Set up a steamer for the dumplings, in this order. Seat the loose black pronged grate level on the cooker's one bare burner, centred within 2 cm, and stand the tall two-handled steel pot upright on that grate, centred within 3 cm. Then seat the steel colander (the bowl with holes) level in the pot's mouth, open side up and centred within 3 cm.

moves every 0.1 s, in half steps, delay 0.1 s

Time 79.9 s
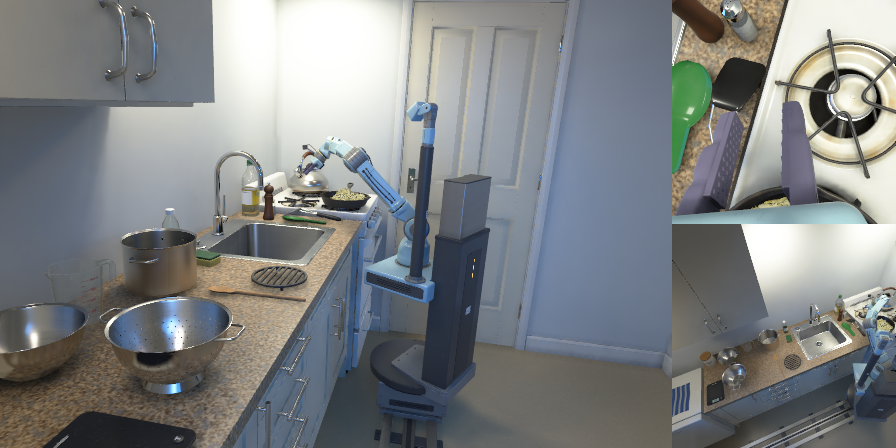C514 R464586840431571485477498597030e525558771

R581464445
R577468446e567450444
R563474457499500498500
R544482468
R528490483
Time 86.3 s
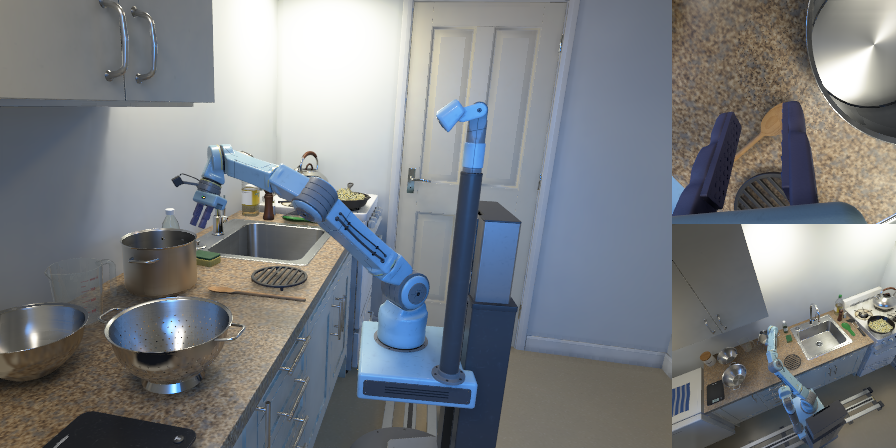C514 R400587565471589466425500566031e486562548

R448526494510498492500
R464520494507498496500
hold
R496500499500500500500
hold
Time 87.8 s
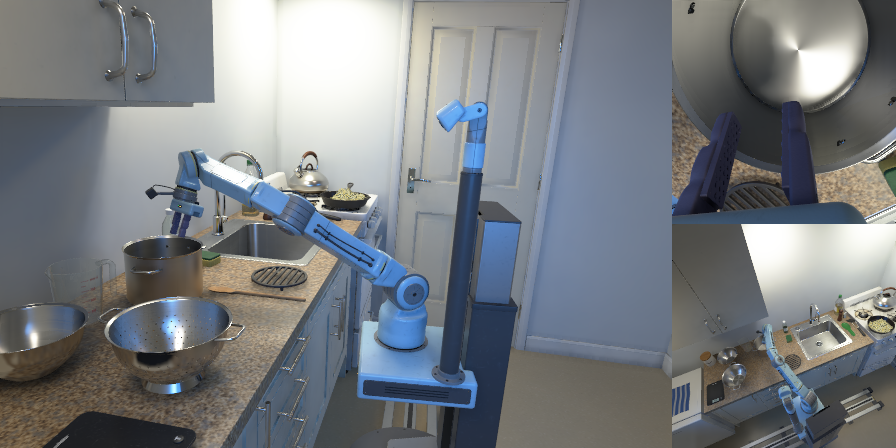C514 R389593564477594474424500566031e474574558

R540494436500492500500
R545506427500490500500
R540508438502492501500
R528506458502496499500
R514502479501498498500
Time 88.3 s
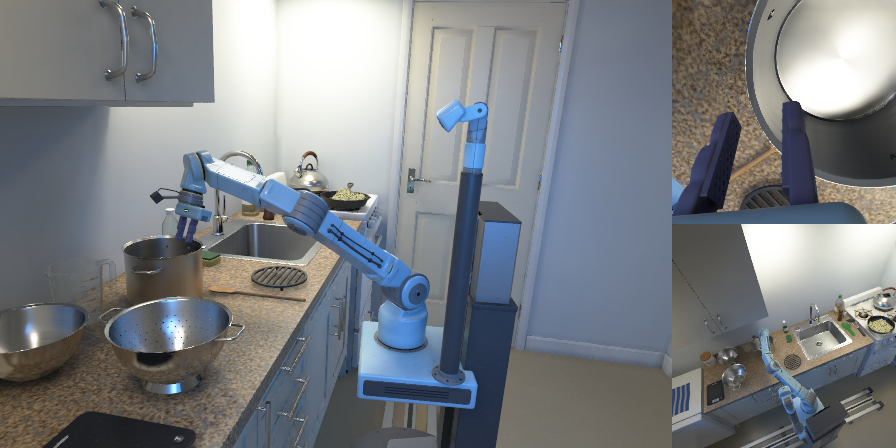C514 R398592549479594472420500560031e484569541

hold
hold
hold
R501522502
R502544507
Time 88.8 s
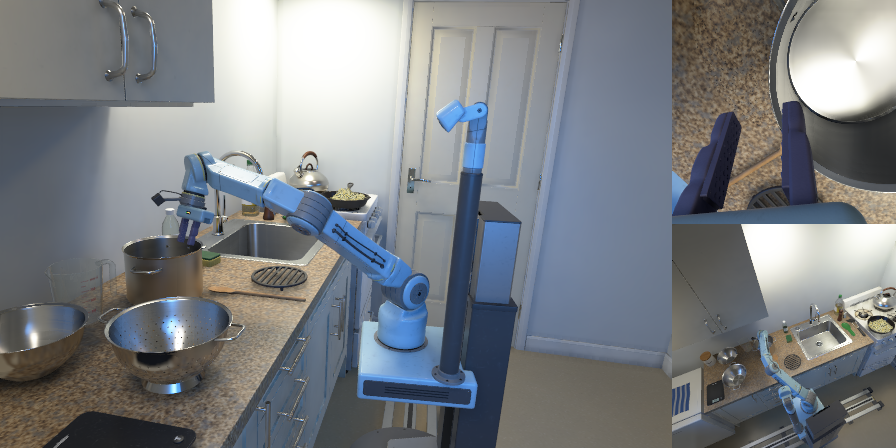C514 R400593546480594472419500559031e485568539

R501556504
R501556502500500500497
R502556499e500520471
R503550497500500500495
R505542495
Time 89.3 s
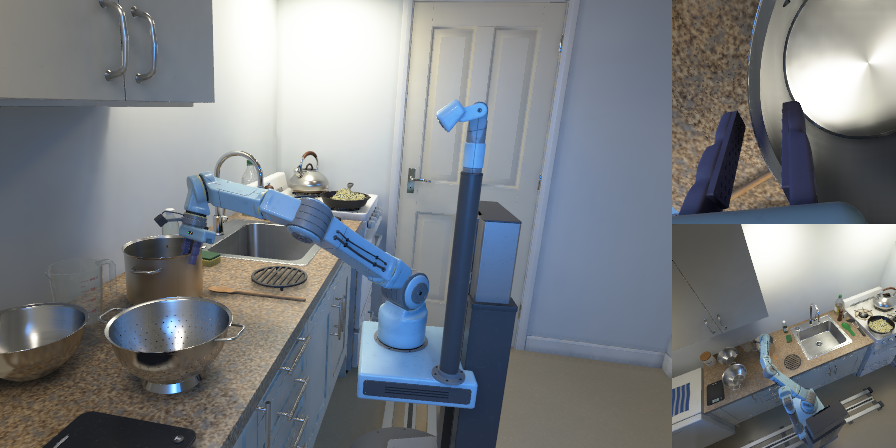C514 R401608547480594472419500559026e486571532

R510530494
R507514496
hold
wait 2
R500502500500500500476
hold
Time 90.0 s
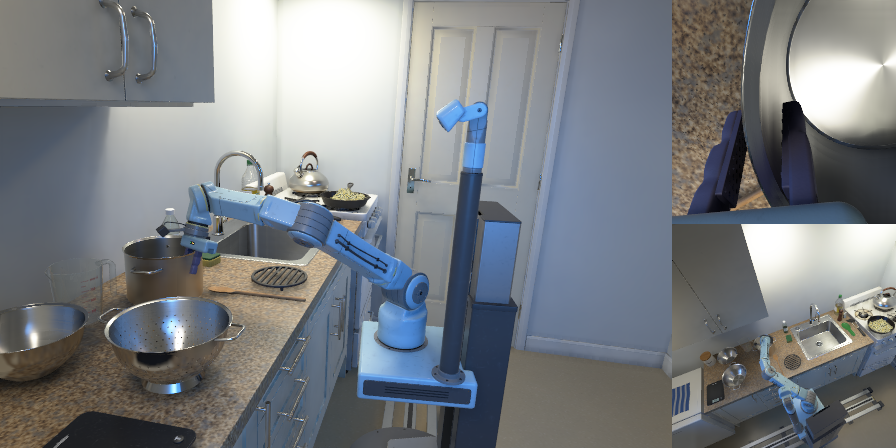C514 R402613546480594472419500559024e487573528

hold
hold
hold
hold
hold
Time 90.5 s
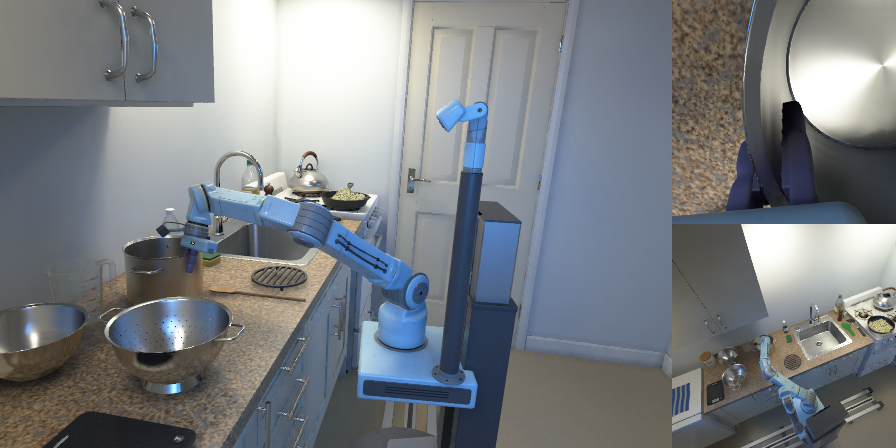C514 R402613546480594472419500558007e487573528

hold
R500498500501500502500
R500492500504494507500
R499482502507486512500
R499470502508480517500
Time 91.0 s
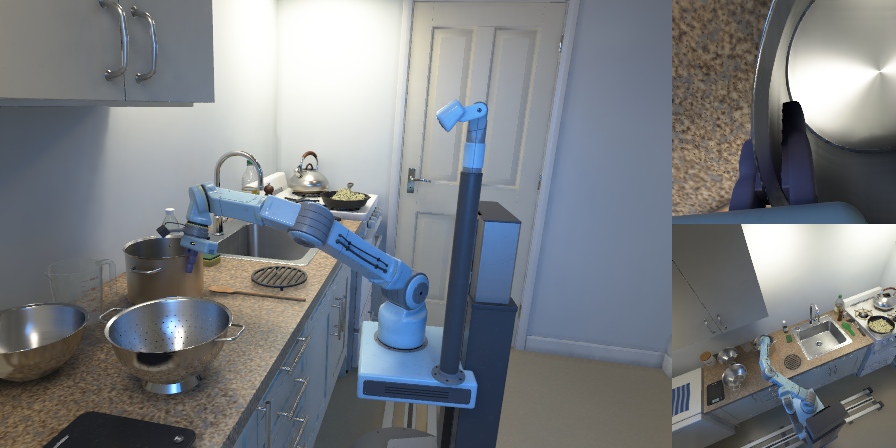C514 R402613546478594473417497555006e487573528

R499446498507482514500
R495408503508494515500
R508380502507504512500e521468514
R525380501504506509500e531464508
R550406499502506509500e554452492
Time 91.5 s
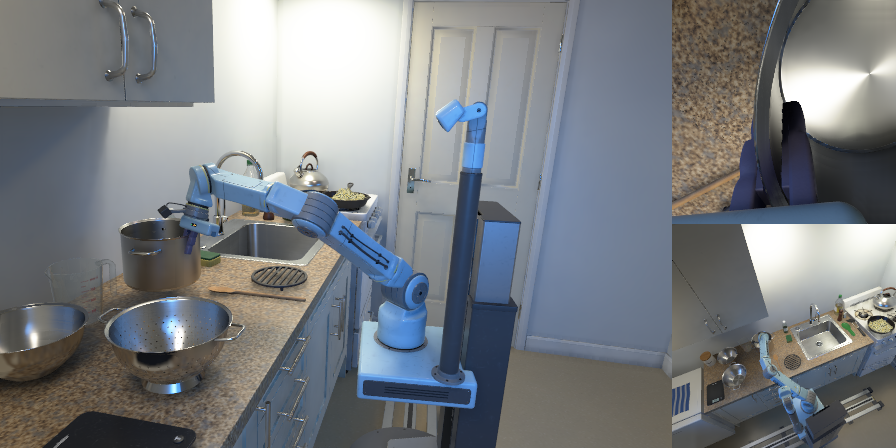C514 R402597546476594475413490548006e490566532

R576432502504506509500e585444471
R596452503504506507500e602446461
R602462505505506505500e609450465
R602468505504506507500e612454470
R604468506504506507500
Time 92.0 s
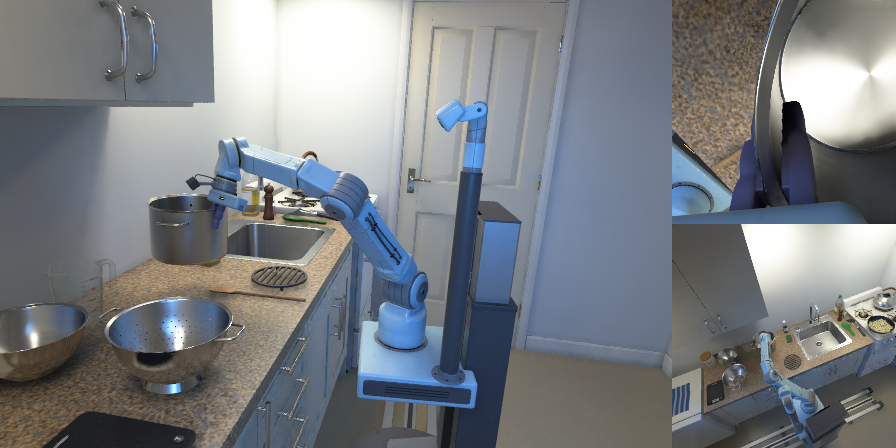C514 R423580546474593476416490553006e510553528

R604468506505506505500
R604468506505506505500
R602468505504506507500
R596470505504504507500
R579474505507504506500
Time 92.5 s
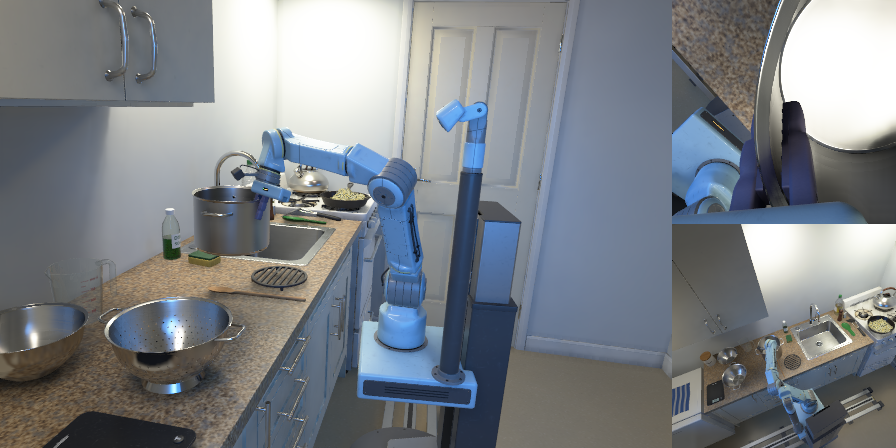C514 R451574547472593477419490558006e538543525

R555480503
R533486501
R514490502504500507500
hold
hold
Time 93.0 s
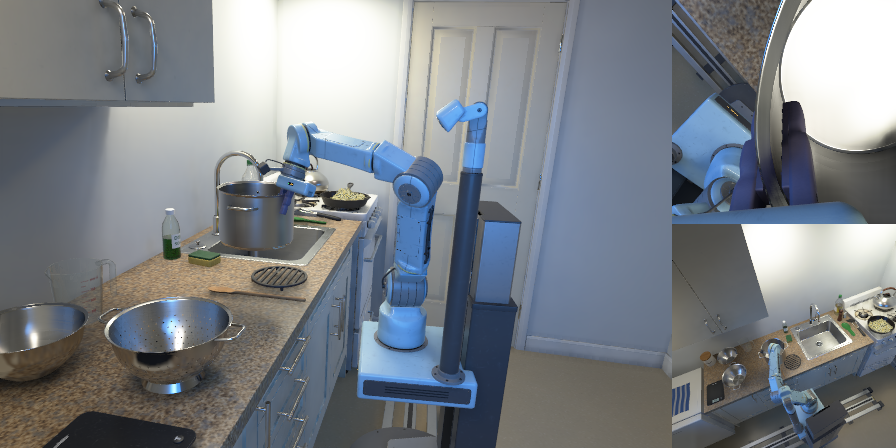C514 R465570547472593478421490560006e551542523

R500492500508500508500
R500492500508500510500
R500494500508500510500
hold
R499492502506500508500
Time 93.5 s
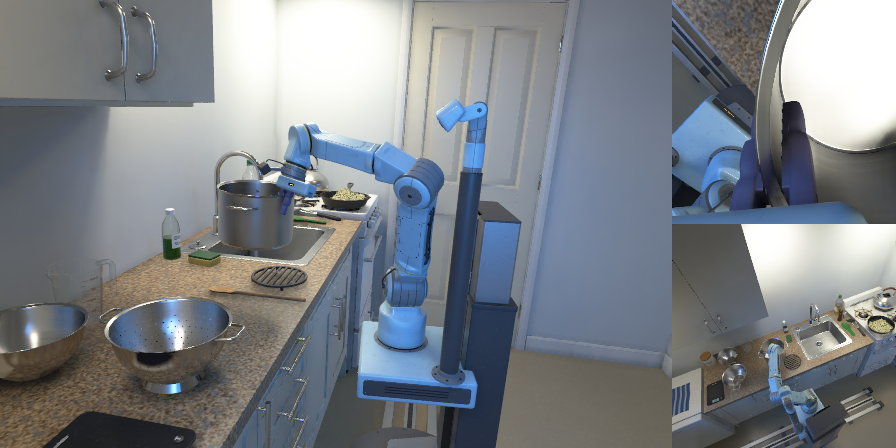C514 R465570547470593479421488560006e551543522

hold
R501492502506500508500
hold
hold
B500498499
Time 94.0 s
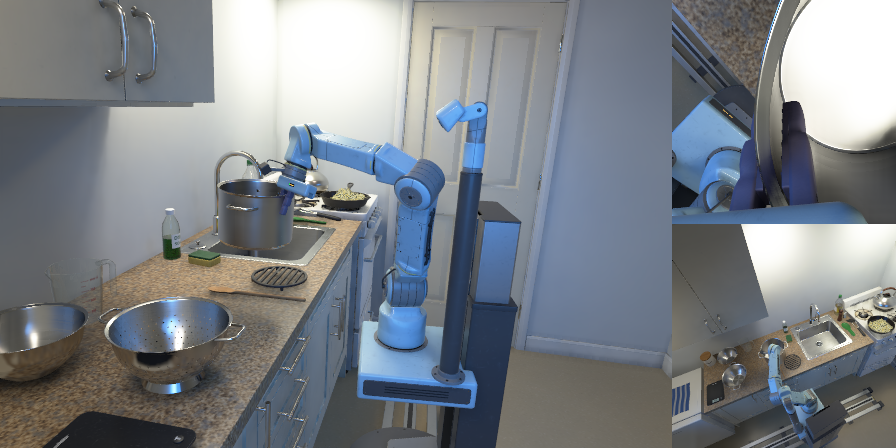C514 R465570547469593480421487560006e551543521

B499494497
B499489494
B499483490
B497477486
B497471483
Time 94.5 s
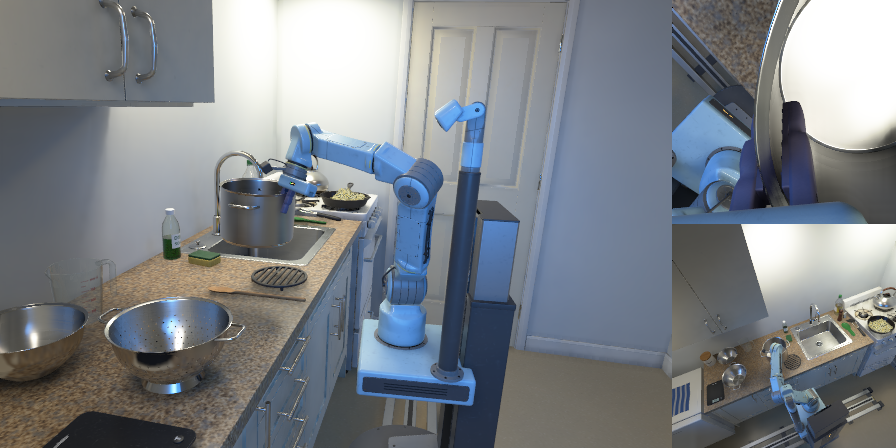C514 R465570553469593481422487561006e551543526

B498465480
B497460477
B497455475
B499450473
B500446470
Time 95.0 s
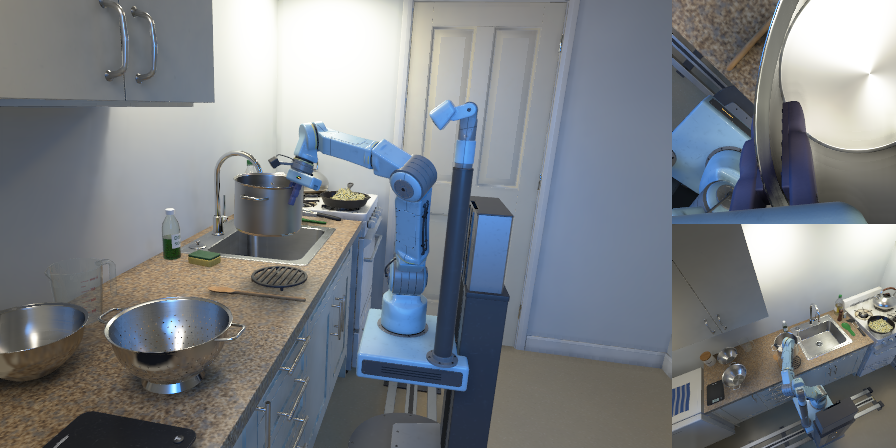C514 R468570581467593483427486567006e551543548

B501442467
B502439466
B504435464
B506433463
B508431462
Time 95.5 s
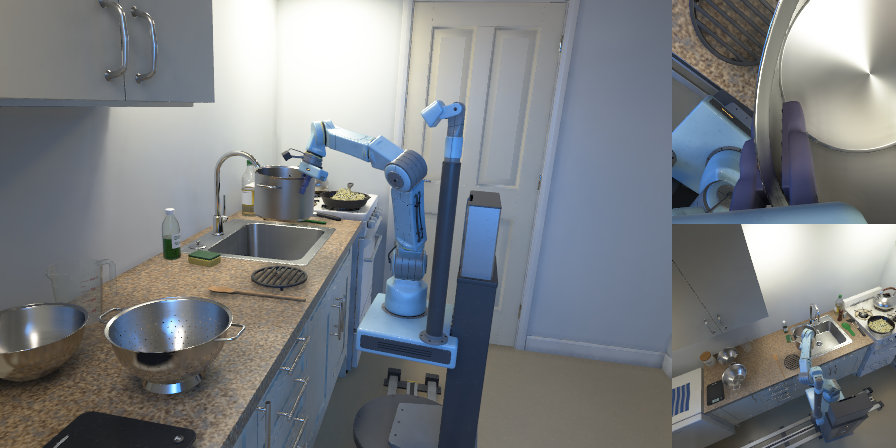C514 R473570628465593488436487576006e551543584

B511429461
B513428460
B515428460
B517430461
B518432461
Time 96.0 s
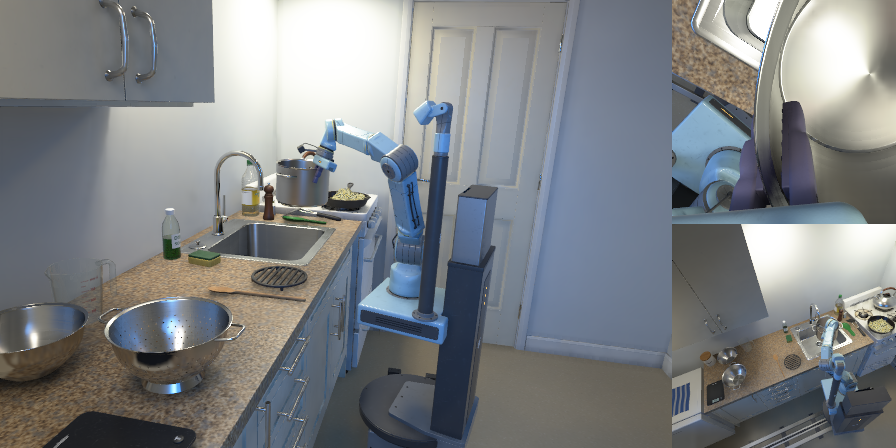C514 R482570683464593493448487585006e553543628

B520434462
B522436463
B523439464
B523443465
B523447468
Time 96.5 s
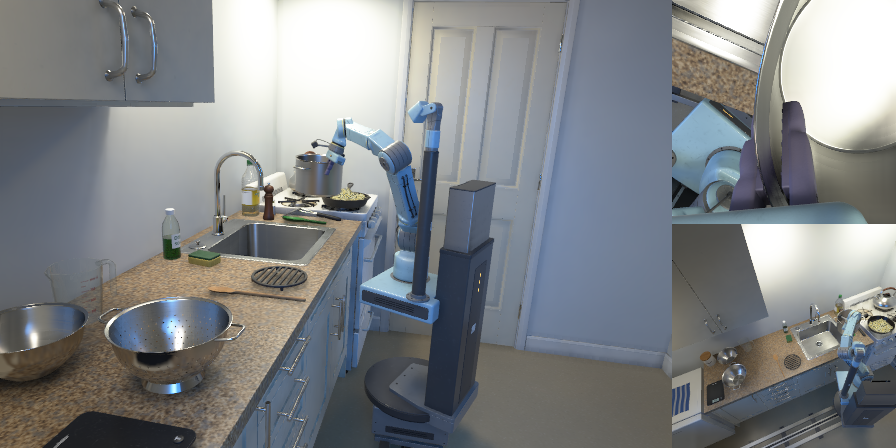C514 R492570735463593498461487591006e555543670

B523451470
B522456473
R500492500507500504500 B520461475
B518467478
B517472481
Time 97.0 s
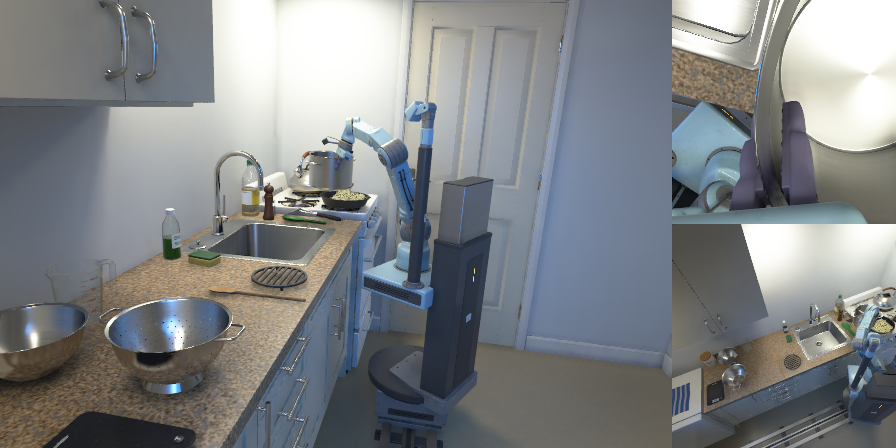C514 R502570775463593502472487595006e557543704

B514476484
B511481487
B509487491
B506492495
B502496498
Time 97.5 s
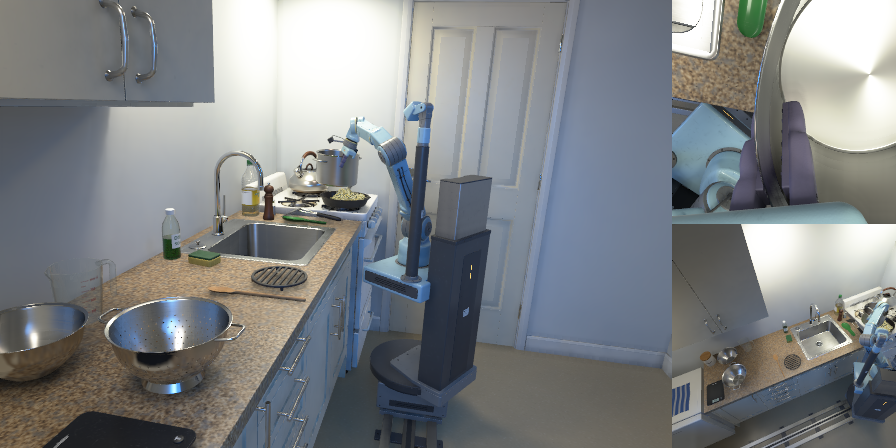C514 R507570795463593504477487596006e558543720

hold
hold
R502492501510500501500
hold
R501492502
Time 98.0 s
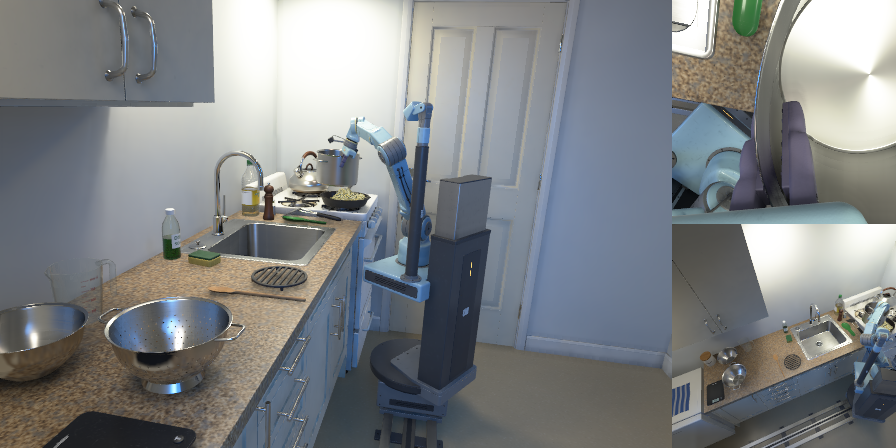C514 R508570796463593505477486596006e558544721

hold
hold
hold
R482492514506500500500
R461492531505502497500
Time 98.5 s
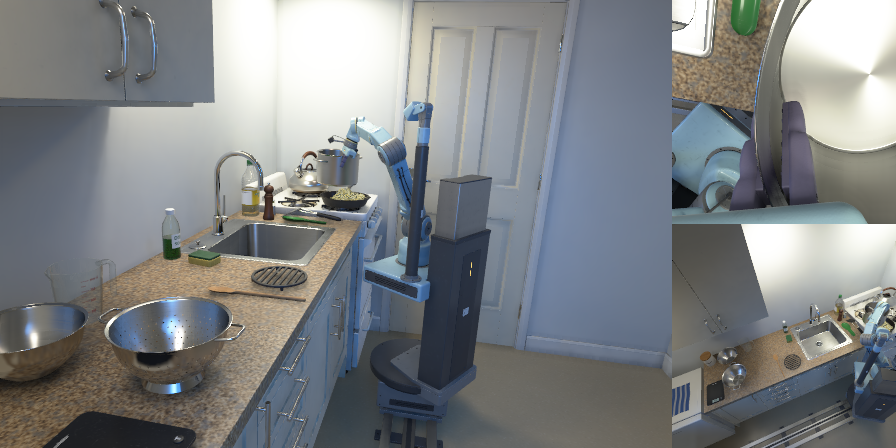C514 R508570796463593505477486596006e558544721

R443494549503502497500
R435492555503500497500
R430492558505500497500
R428492557506500500500e444510582
R426492559506500502500e442518584
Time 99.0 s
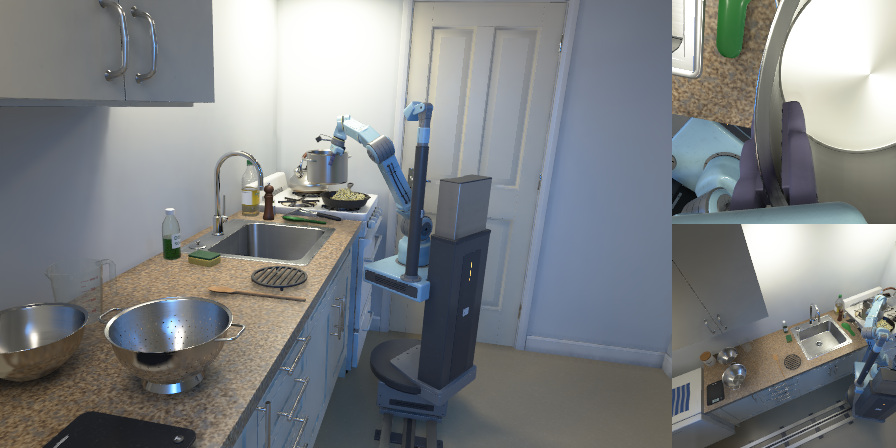C514 R492570808468595501478492597006e546544739

R425490563e435530586
R421492563507502504500e436534590
R418490567509500506500e442538598
R420498565508500508500e446544599
R426520559506500508500e449552590
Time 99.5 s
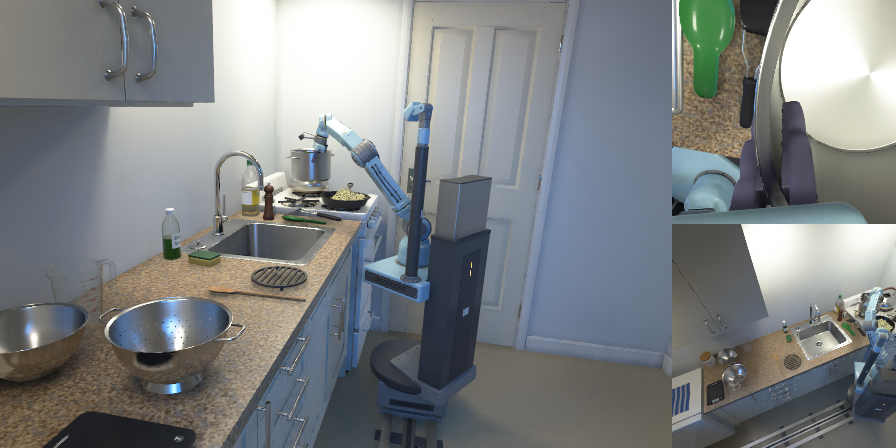C514 R471570825467595499478493597006e531553764

R442548546e455548560
R467574528e462530502
R489584509508500502500e469512462
R500578500e475508456
R504562501e478508465
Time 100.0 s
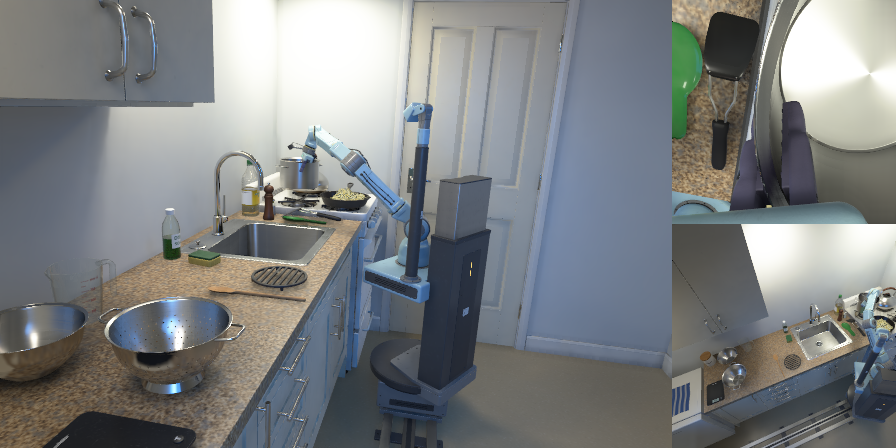C514 R457586835464593498477494597006e521564774

R504540499e483504477
R504522499e488500484
R504518501e489502487
R502512501e490502491
R502502501e491498494
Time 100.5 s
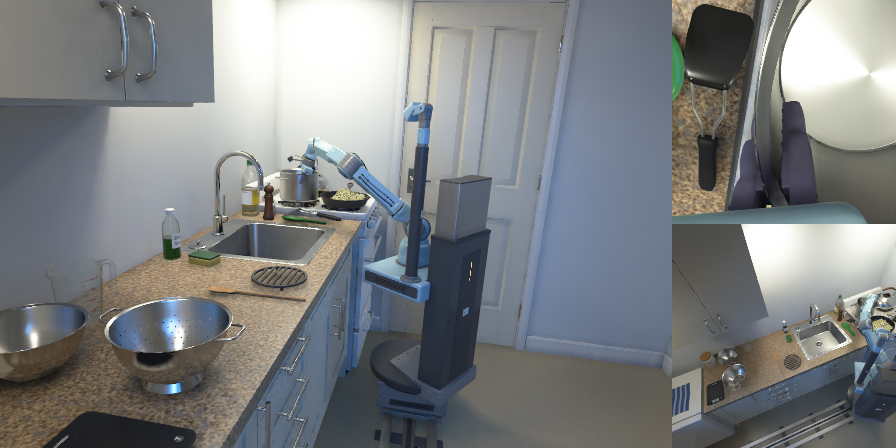C514 R457600835465594498477494597006e518567769

R502494499e494496498
Re497498497
hold
hold
hold
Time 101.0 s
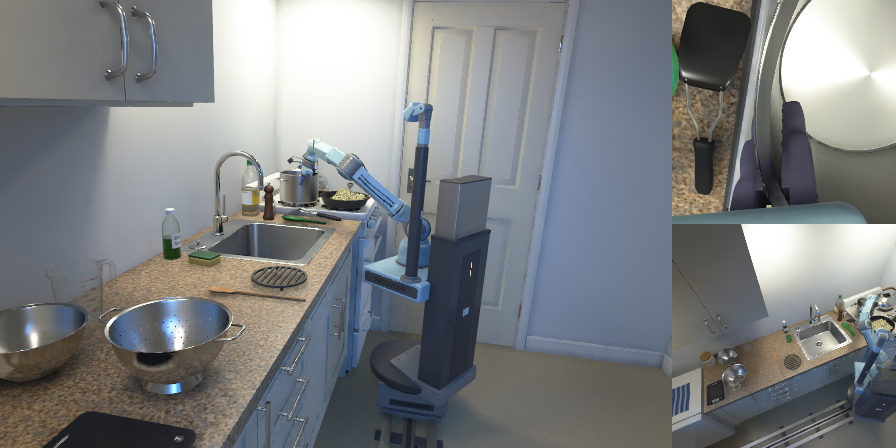C514 R458601835465594499477493597006e517567767

hold
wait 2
R499492502504500501500
hold
R500492500506500502500
hold
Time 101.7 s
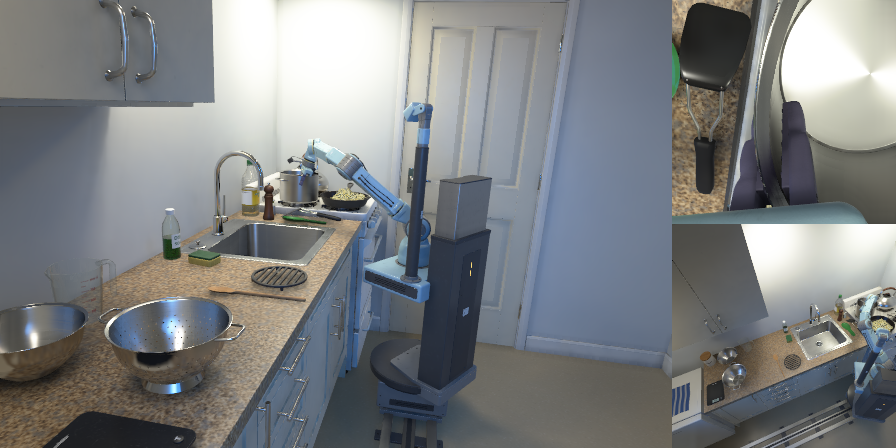C514 R457601835465594498477493597006e517568768

R500498500500500500524
hold
hold
hold
hold
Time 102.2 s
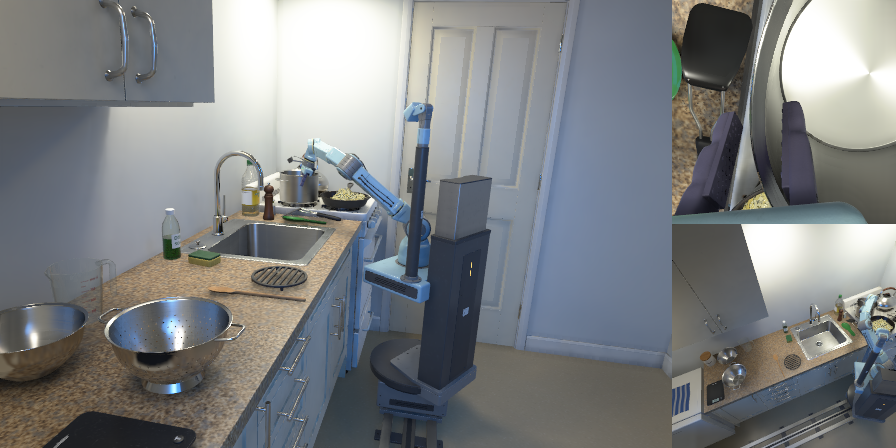C514 R457600835465594498477494597030e518567768

R499488504
R497466510
R499440510
R500422506
R509418496497498503500
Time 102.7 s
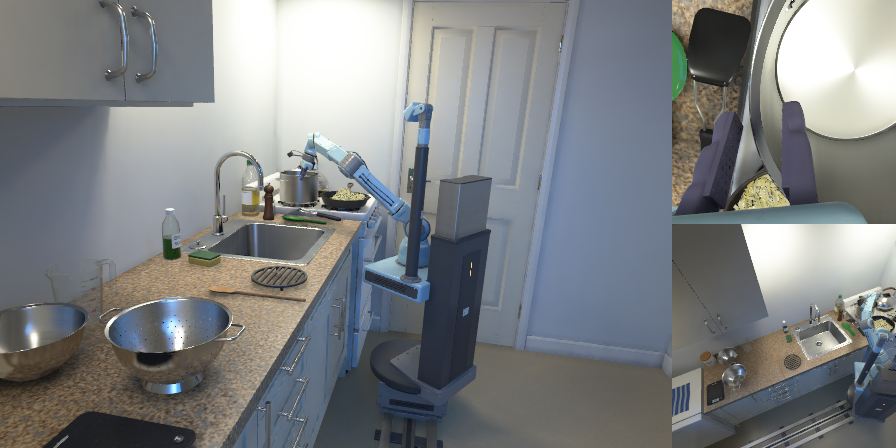C514 R457591837465594498477493597030e519566773

R520424489496494505500
R533444478493488511500
R542470468489480518500e539448463
R550486460486476521500
R555494457486478521500
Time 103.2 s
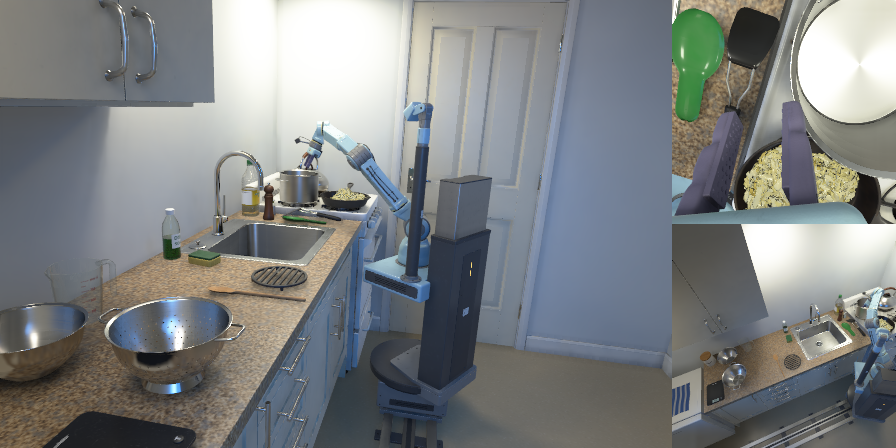C514 R465576831456589488467497594030e528557773

R557498457486478521500
R558496456487476519500
R555494459487478517500
R551494464487480517500
R539496471490484514500
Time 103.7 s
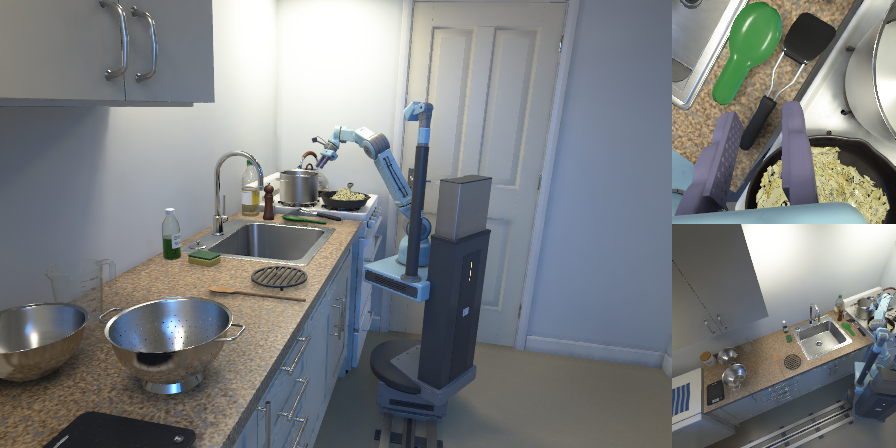C514 R481575819445577467448500585030e546542765

R526498480494490509500
R513498489497494503500
hold
R500500500
hold
hold
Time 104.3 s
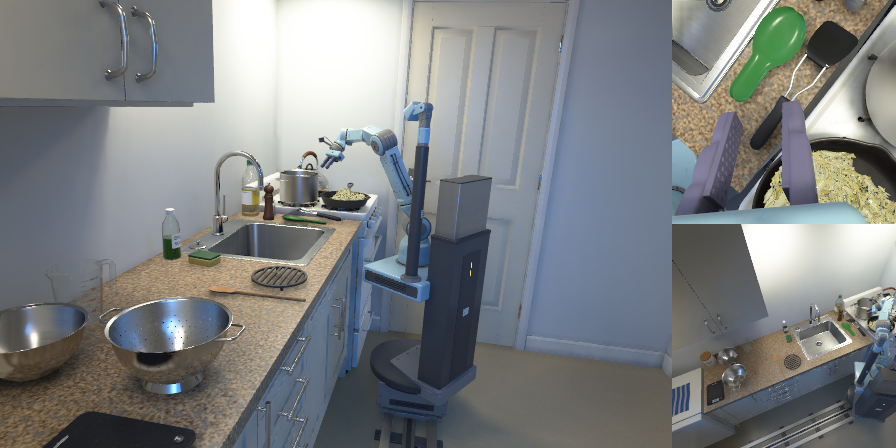C514 R486575816443572460442500581030e554538765

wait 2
B498503503
B496507508
B493511513
B490514517
B488519521
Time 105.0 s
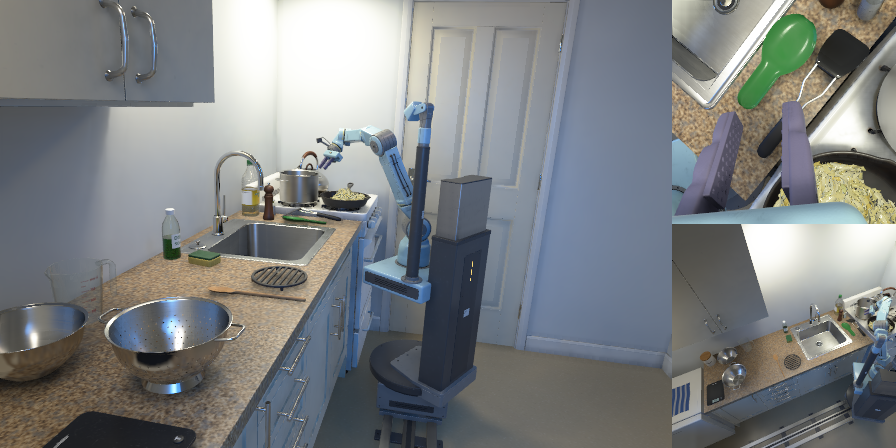C514 R483575808444572458440500580030e553538761

B486523525
B484527529
B483531533
B481535537
B480540540
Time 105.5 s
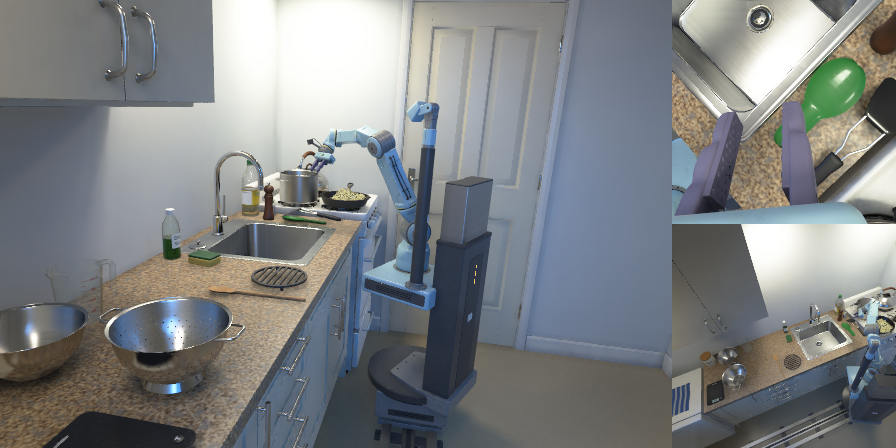C514 R473575778449572452431500573030e548538740

B480545543
B479549547
B480552549
B481556551
B482561553
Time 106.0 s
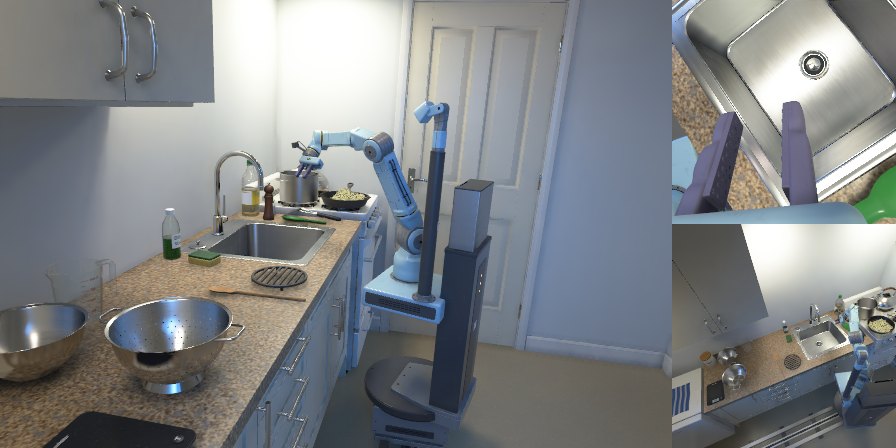C514 R461575727458572444420500560030e542538703

B484564554
B486566556
B489567557
B491569558
B494570558
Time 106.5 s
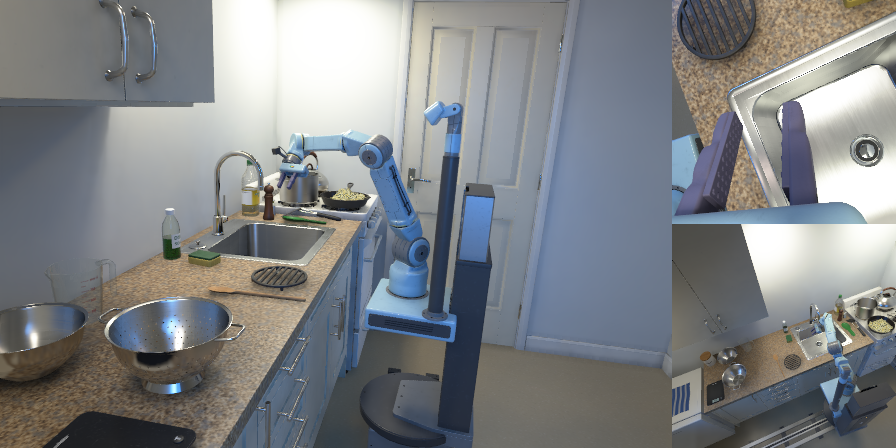C514 R451575660471572437409500541030e536538656

B498571559
B501571559
B504570557
B507568556
B509564555
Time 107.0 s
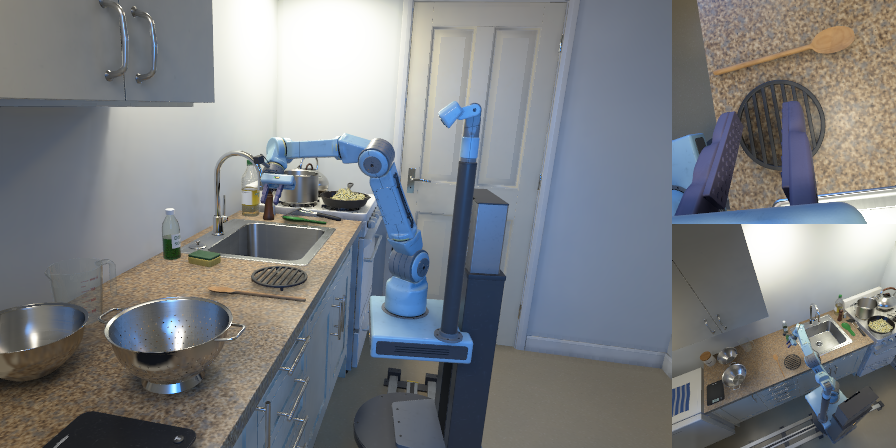C514 R447575591486572432402500520030e532538605

B512562554
B514559552
B515555549
B516549546
R499500504498500499500 B517546543
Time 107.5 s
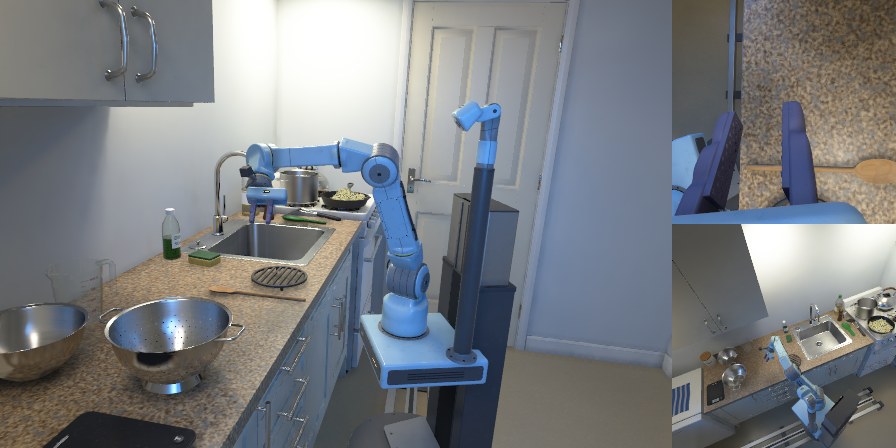C514 R450575533500572431400500500030e531538562

B516541540
B516537537
B516532533
B514527529
B512523525
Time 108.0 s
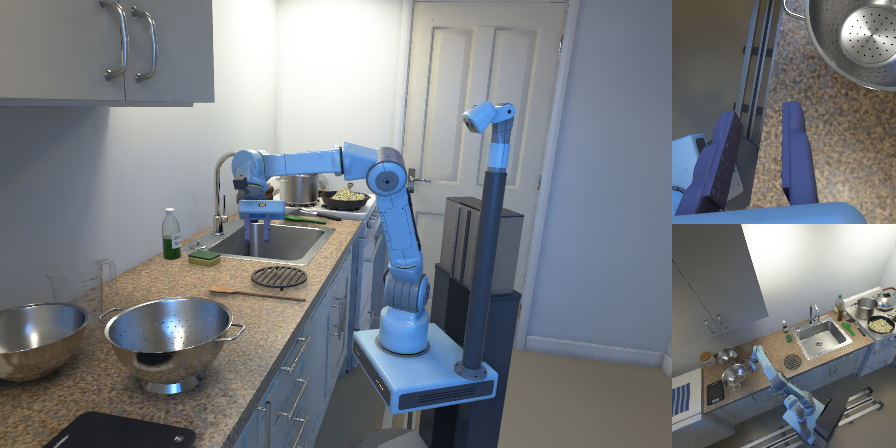C514 R455575494510572431401500486030e532538533

B511519521
B509515516
B506511512
B504506508
B502502504
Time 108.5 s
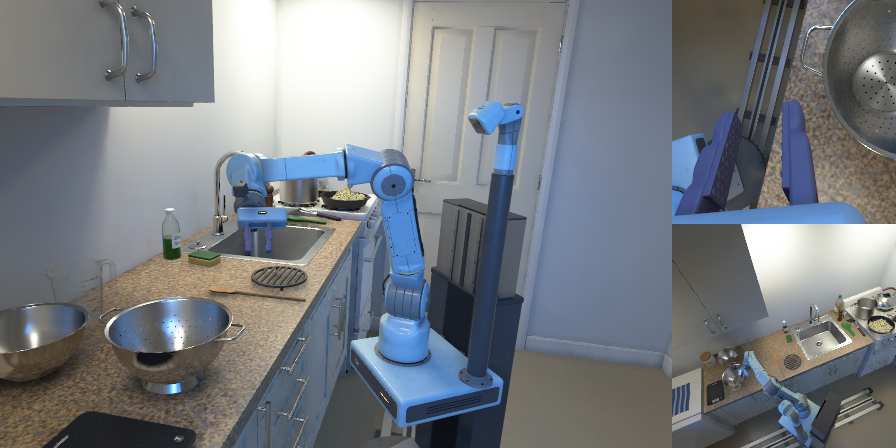C514 R459575476514572432402500479030e533538519

hold
hold
hold
hold
R495514496498496506500
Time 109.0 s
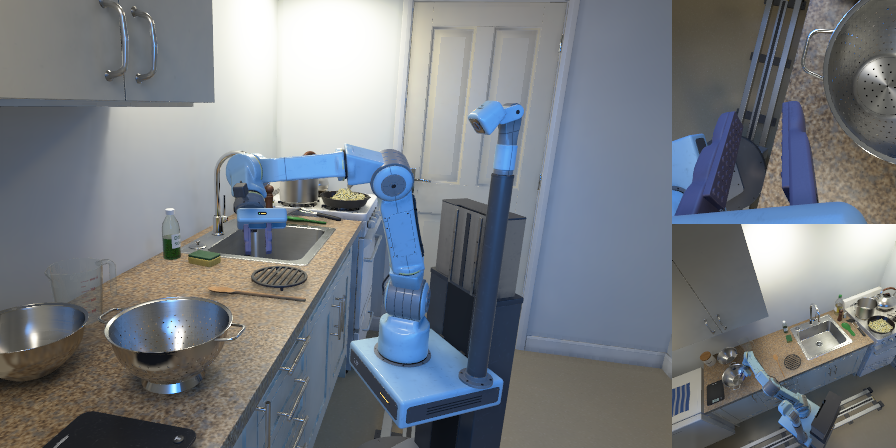C514 R459575476515571432402500479030e533538518

R489528493498494514500
R484540491497492520500
R480548490496488524500
R476556487495486526500
R476556487497488528500
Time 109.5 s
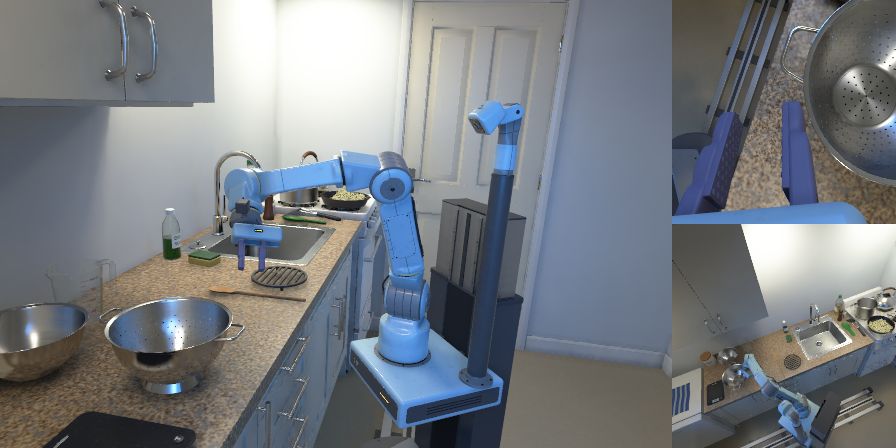C514 R455585474509571431406484471030e532539516

R480552490497488526500
R482546491496490522500
R486536492497492518500
R491522494499494512500
R496510499
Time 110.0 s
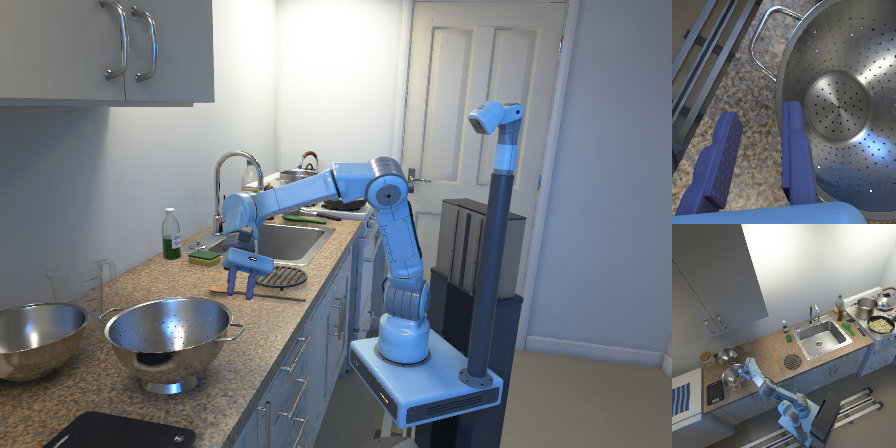C514 R450597471501570429415464463030e529542512

hold
R500500500
hold
R498504499
R493522496e490512483
R486540492e483520472
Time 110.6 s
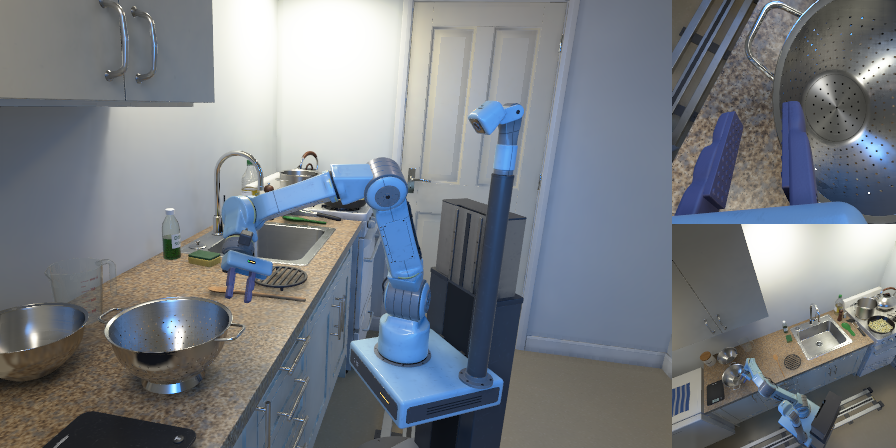C514 R450599471501570429415463462030e528542511

R482550489
R485552494500500500494
R491546495
R498536499
R502518501
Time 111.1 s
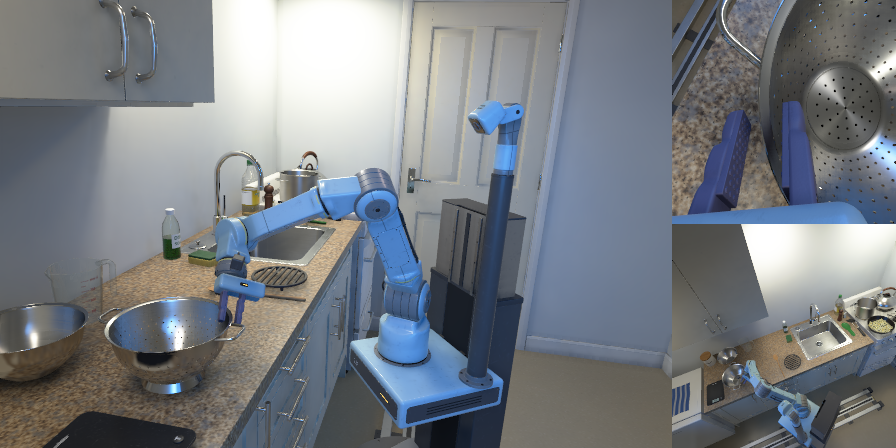C514 R446611469501570429415463462024e523548505

hold
R500502500
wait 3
R500500500500500500476
hold
hold
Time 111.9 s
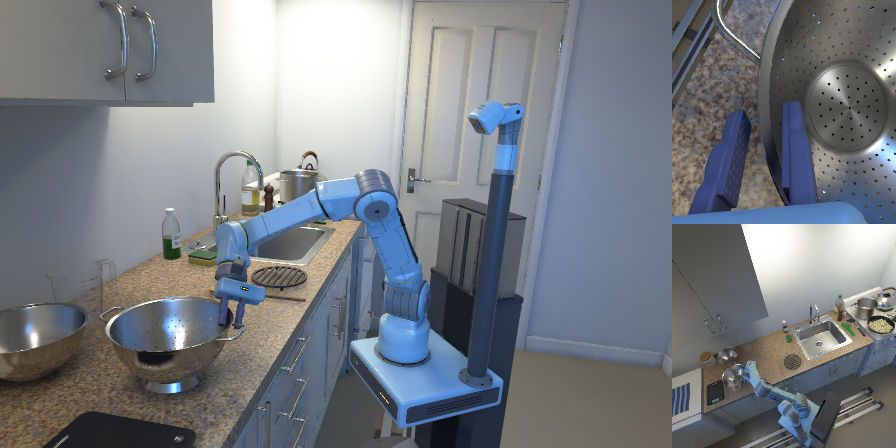C514 R446613469501570429415463462021e522548504

hold
hold
hold
R500490500497502503500
R500472500493502511500
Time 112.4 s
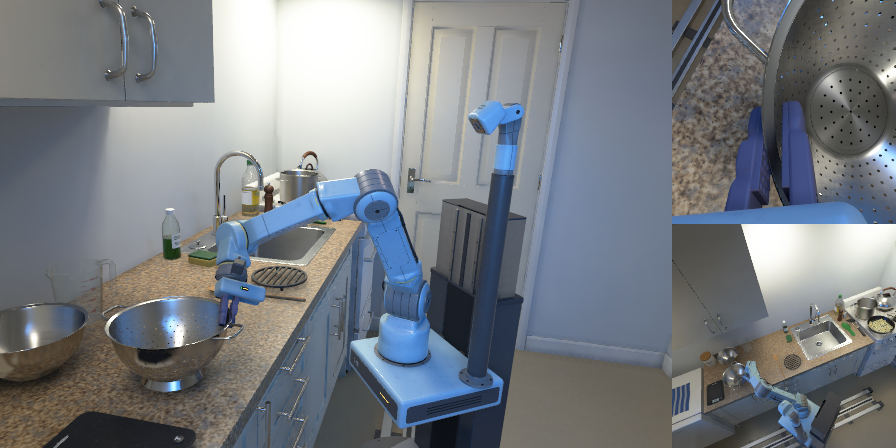C514 R446613469500570429416462462008e522548504

R501444496495506511500
R501412490496512507500e543476518
R512394493496516505500e554472521
R527394501497516503500
R542410512499516504500e570456556
